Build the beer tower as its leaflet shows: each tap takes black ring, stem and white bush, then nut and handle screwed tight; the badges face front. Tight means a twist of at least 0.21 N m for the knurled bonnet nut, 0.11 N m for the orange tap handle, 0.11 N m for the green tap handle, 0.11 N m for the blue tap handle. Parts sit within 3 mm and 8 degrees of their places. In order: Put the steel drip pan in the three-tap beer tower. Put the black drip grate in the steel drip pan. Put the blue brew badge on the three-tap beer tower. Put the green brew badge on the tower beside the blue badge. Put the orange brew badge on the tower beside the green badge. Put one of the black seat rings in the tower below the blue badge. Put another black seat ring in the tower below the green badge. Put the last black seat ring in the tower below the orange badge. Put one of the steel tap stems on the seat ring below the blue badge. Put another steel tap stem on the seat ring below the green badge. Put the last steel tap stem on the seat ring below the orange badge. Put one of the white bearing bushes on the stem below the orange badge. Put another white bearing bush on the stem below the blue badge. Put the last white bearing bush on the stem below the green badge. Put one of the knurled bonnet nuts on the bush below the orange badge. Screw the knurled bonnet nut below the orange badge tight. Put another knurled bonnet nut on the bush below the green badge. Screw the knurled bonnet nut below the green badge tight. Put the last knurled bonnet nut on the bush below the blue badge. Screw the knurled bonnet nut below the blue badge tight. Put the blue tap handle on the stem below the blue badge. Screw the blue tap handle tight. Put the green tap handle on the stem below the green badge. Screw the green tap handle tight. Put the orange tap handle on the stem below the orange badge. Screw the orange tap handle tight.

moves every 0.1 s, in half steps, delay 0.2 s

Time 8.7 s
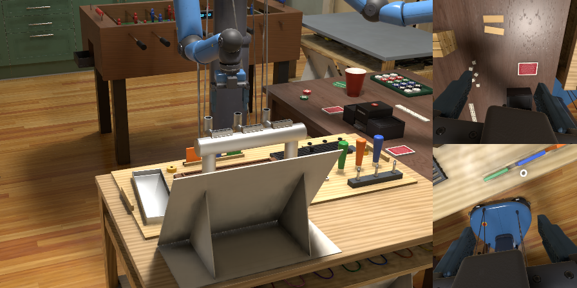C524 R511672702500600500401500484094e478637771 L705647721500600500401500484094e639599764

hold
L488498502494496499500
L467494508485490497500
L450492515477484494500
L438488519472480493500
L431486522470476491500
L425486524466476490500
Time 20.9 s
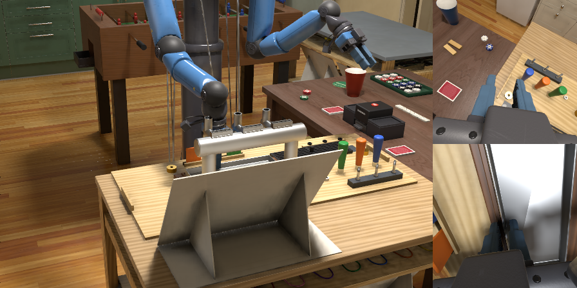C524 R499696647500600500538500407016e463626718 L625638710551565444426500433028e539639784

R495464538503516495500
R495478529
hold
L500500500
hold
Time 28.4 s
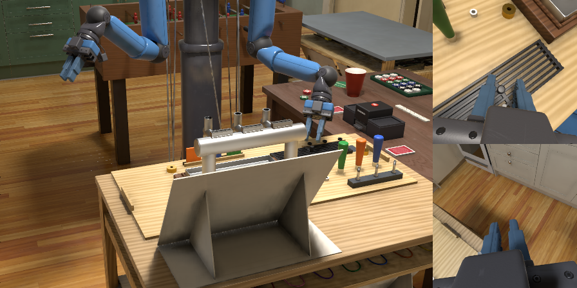C524 R387636671466564431410500544016e446639768 L579694690475575438407500538028e541639785

L502520498500502500500
L502522498
L500522498
L500522500
L500520500
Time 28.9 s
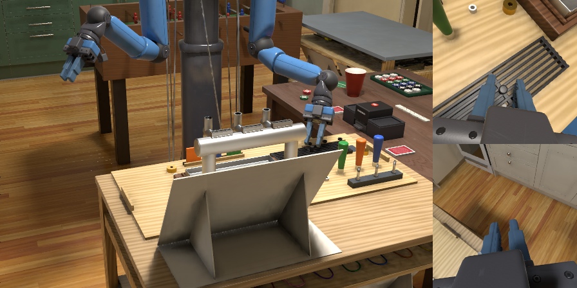C524 R388636671466564431410500544016e446639768 L580699690474575439408500539028e542639784

hold
L500502500
L500500502
hold
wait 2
L500500500500500500472
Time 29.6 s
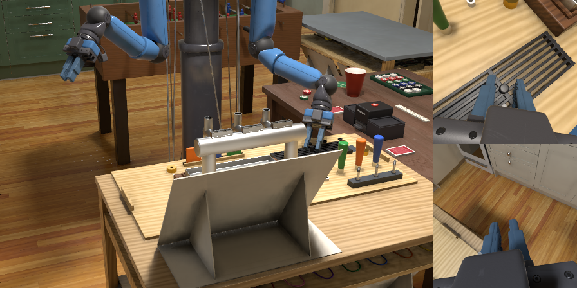C524 R388636671466564431410500544016e446639768 L580701690474575439408500539028e542639783

hold
hold
hold
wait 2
L500488500
L500470500
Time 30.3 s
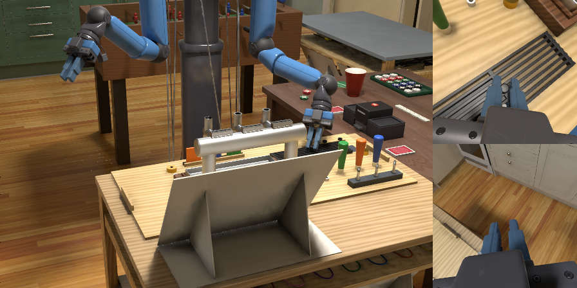C524 R388636671466564431410500544016e446639768 L580701690474575439408500539013e542639783

L497450492494498499500
L492432479486494499500
L472428470484492499500
L443440465486494500500
L418458464488498502500
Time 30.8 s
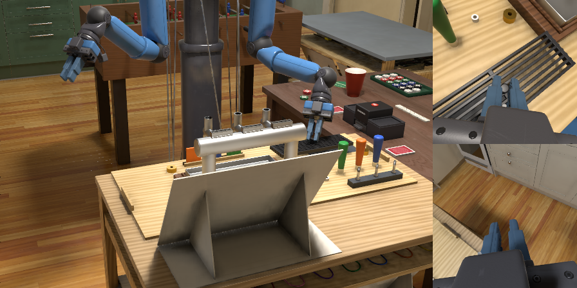C524 R388636671466564431410500544016e446639768 L578689687477571433407503536013e540639787

L407470468
L403480471494502503500
L401486471495502505500
L401486471497504505500
L399486471497504505500
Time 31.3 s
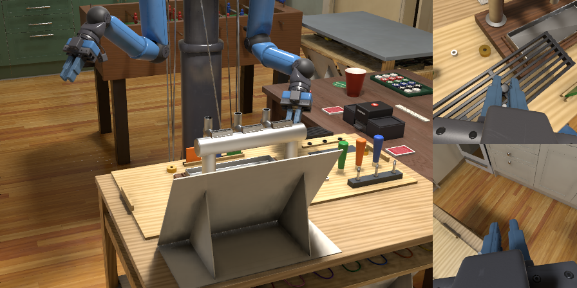C524 R387636671466564431410500544016e446639768 L552680677477565427406504534013e541637796

L399486471
L401488469497504505500
L406492460499504504500
L412500451502504502500
L428510436506504499500
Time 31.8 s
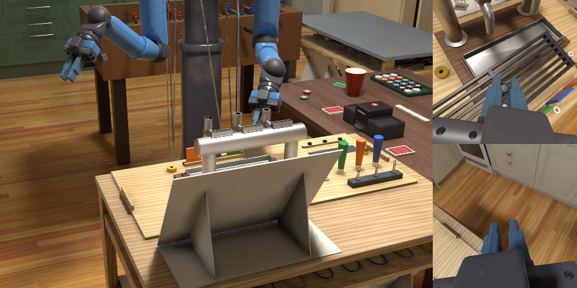C524 R388636671466564431410500544016e446639768 L527677670473562427407502536013e548638791

L449522422512504498500
L473528417516502497500
L491530426515502495500
L502526441511502496500
L502518457508502497500
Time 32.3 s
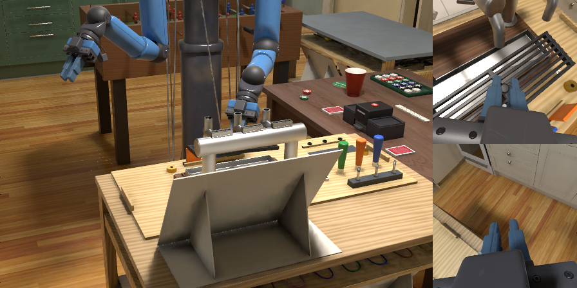C524 R387636671466564431410500544016e446639768 L513682650472569433408500539013e544638765

L503510473506500497500
L501504484
L501502492502500500500
hold
L500500500
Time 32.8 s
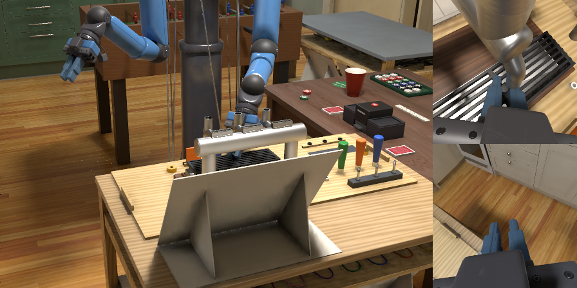C524 R388636671466564431410500544016e446639768 L513686641473574438408500539013e543636755

L500500500
hold
hold
hold
L502500500497500494500
L504502499496500489500
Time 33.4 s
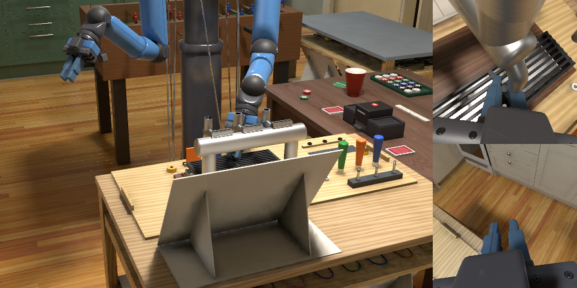C524 R388636671466564431410500544016e446639768 L513686641473574438408500540013e543636755

L502504500496500491500
L500506500
L498506502
L499504504
L498504502
